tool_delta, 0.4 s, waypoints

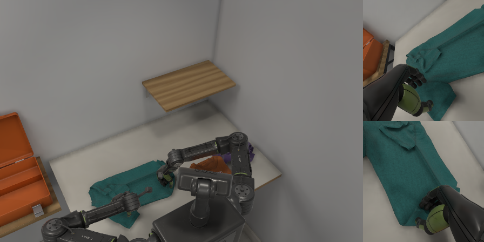R -7 1407 985, 27 94 -20, -76 34 56, 25, tips 15 26 124, 21 66 125, 4 67 125, -13 66 121, -28 69 110. L -197 1373 815, 4 100 -3, 65 -5 -76, 44, tips 15 -17 124, 21 -76 125, 4 -76 125, -13 -77 122, -28 -78 109. Base. Camera 1429, 3 70 72, 100 -5 0

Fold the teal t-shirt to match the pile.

R500496504501499500489t500506500i500491500m500492500r500490500l501489500 L497509516503500497501t500500500i500500500m500500500r500500500l500500500 B500500500
